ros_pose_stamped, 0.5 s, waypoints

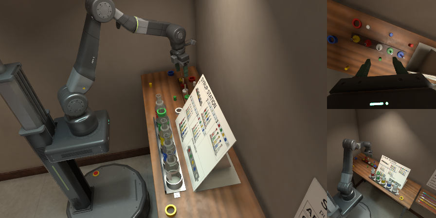R 614 157 176, 7 3 -100, 40 -92 0, 64. Base. Camera 425 -963 892, 4 76 -65, 98 -15 -11
pose: {position: {x: 0.6135, y: 0.1567, z: 0.1761}, orientation: {x: -0.978, y: -0.204, z: -0.036, w: 0.005}}
gripper: {position: 0.0639}
base: {forward: 0.0000, left: 0.0000, turn_left: 0.000}

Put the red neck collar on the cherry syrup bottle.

pose: {position: {x: 0.6886, y: 0.2942, z: 0.1081}, orientation: {x: -0.960, y: -0.280, z: -0.007, w: 0.004}}
